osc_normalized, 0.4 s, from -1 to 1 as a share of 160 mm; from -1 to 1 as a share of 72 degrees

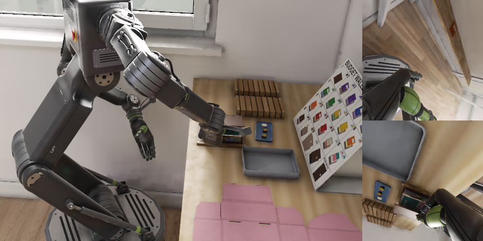R 326 -346 857, 63 77 -10, -17 0 -99, 0, tips 15 39 125, 17 51 125, 7 45 63, -10 43 56, -22 42 51. L 175 -23 607, -40 -91 -8, -52 16 84, 96, tips 15 12 123, 21 -106 124, 4 -106 125, -13 -107 122, -28 -104 102. Base. Camera -338 -1427 1616, 37 78 -51, 91 -41 3

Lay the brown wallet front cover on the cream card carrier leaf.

[0.004, 0.003, -0.037, 0.000, 0.000, 0.000, 1.00, 0.000, 0.000, 0.000, 0.000, 0.000, 0.000, 0.000, 0.000, 0.000, 0.000, 0.000, 0.000, 0.000, 0.000, 0.000, 0.000, 0.000, 0.000, 0.000, 0.000, 0.000, -1.00, 0.000, 0.000, 0.000, 0.000, 0.000, 0.000, 0.000, 0.000, 0.000, 0.000, 0.000, 0.000, 0.000, 0.000, 0.000, 0.000, 0.000, 0.000]
